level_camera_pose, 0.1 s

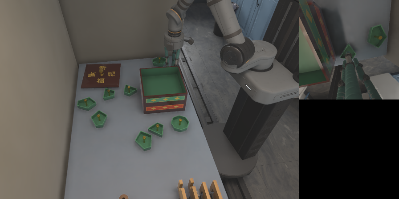R 123 784 999, 1 100 -1, -63 1 78, 29. Base. Camera 856, 0 73 69, 100 0 0
R531696500501600499437501578029 B500500500

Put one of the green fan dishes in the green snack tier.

R531697500500600500437500578029
